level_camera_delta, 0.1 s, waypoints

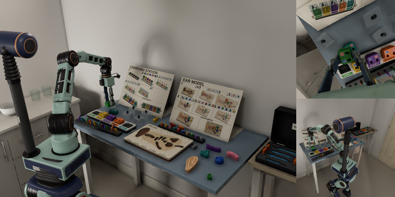R -312 843 1928, 0 100 0, 62 0 -78, 49. Base. Camera 935, -2 40 92, 100 5 0

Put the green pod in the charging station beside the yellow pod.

R453500485499582501490 B500500500
